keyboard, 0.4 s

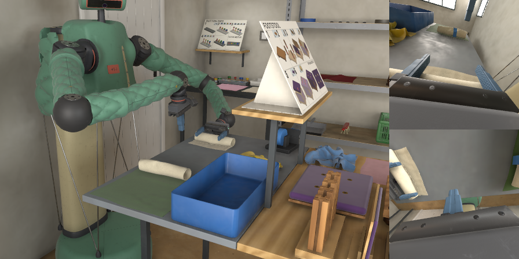R -49 452 1547, 8 99 15, -46 17 -87, 0. L 74 537 1706, -49 16 -86, -87 0 50, 110. Base. Camera 1385, 1 28 96, 100 -2 0

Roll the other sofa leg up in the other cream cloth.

L> a6 f1 s10 x1
